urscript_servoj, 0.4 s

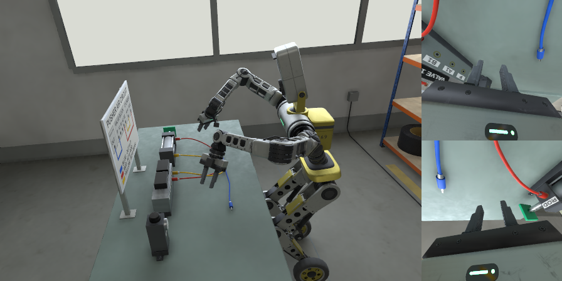R joints 123 30 -121 98 -96 80 -66, 533 -198 86, 41 -33 -85, 73 67 9, 38. L joints 125 52 -122 107 -103 86 -72, 500 332 86, 36 40 -85, -82 56 -9, 38. Torso joints 283. Base. Camera 430 1377 881, 3 -87 -49, -100 0 -7
servoj([2.1393, 0.5187, -2.1066, 1.7178, -1.6710, 1.3990, -1.1606]) # right
rq_move(166) # right
servoj([2.1743, 0.9119, -2.1209, 1.8629, -1.8061, 1.4936, -1.2578]) # left
rq_move(167) # left
set_torso([0.283])
set_base([0.000, 0.000, 0.0000])

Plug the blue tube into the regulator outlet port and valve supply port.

servoj([2.1518, 0.4942, -2.1175, 1.7493, -1.5771, 1.5517, -0.9092]) # right
servoj([2.1858, 0.9299, -2.1397, 1.8963, -1.7540, 1.6678, -1.0189]) # left
